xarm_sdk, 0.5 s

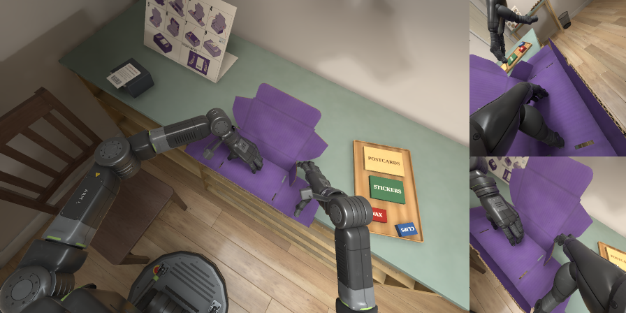R 609 -152 907, -18 27 -95, 93 36 -8, 96, tips 15 -37 106, 21 130 107, 4 131 108, -13 131 104, -30 123 86. L 623 50 815, 1 -1 -100, -10 99 -1, 94, tips 15 8 124, 21 -99 126, 4 -103 124, -13 -101 121, -27 -99 105. Base. Camera 319 -62 1602, 37 18 -91, 54 -84 5
right.set_servo_cartesian([609.0, -152.4, 907.2, -175.3, -18.2, 109.4])
right.set_gripper_position(850)
right.move_thumb(15.3, -36.5, 106.1)
right.move_index(20.8, 129.9, 106.9)
right.move_middle(3.6, 130.8, 108.0)
right.move_ring(-12.5, 130.8, 104.2)
right.move_little(-29.9, 122.7, 86.3)
left.set_servo_cartesian([623.0, 50.2, 814.9, -179.2, 0.4, -174.2])
left.set_gripper_position(829)
left.move_thumb(15.0, 8.0, 124.2)
left.move_index(21.1, -98.6, 125.6)
left.move_middle(3.7, -102.6, 123.7)
left.move_ring(-12.5, -100.8, 121.4)
left.move_little(-27.3, -99.0, 105.1)
base.move(0.0, 0.0, 0.0)

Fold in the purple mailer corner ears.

right.set_servo_cartesian([600.4, -146.9, 876.0, -173.9, -19.9, 106.7])
right.move_thumb(15.2, -36.6, 106.0)
right.move_index(20.8, 129.9, 106.8)
right.move_middle(3.7, 130.8, 107.9)
right.move_ring(-12.6, 131.3, 104.6)
right.move_little(-31.1, 124.7, 83.8)
left.set_servo_cartesian([621.2, 53.0, 797.4, -180.3, -0.1, -174.4])
left.set_gripper_position(796)
left.move_thumb(14.9, 4.7, 124.7)
left.move_index(20.9, -98.8, 126.0)
left.move_middle(4.0, -99.3, 124.8)
left.move_ring(-12.5, -101.0, 121.4)
left.move_little(-27.5, -99.9, 104.1)
base.move(0.1, -0.1, 0.0)
